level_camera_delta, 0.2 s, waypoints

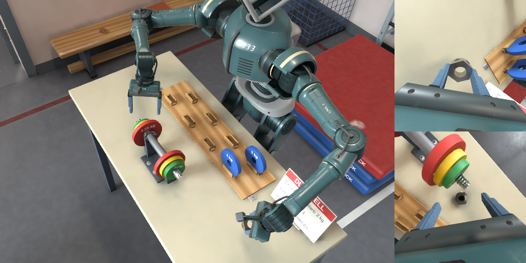R -201 1061 1008, -7 96 -26, -100 -8 0, 96. L 177 1112 553, -23 90 36, 31 -29 91, 48. Base. Camera 1199, 0 76 65, 100 0 0

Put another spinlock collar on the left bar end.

R501516513503524496500 L478490515518481499490 B500500500
